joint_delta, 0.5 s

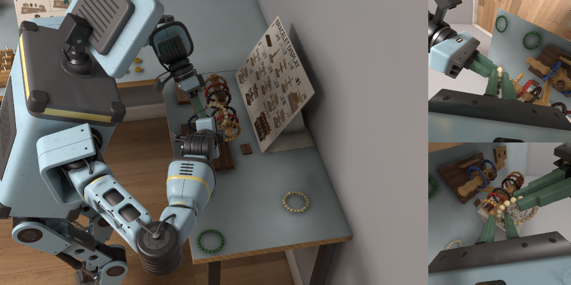R joints 124 72 -94 135 -92 33 -98, 450 -149 268, 45 73 -52, 2 58 82, 20. L joints 109 10 -63 112 -107 83 -79, 418 -112 301, 24 -57 -78, 2 81 -58, 10. Torso joints 418. Base. Camera 92 -1253 1481, 21 64 -74, 96 -29 1

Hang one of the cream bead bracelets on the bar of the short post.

R504531514456602581381500 L502526506511533520483490 B500500500
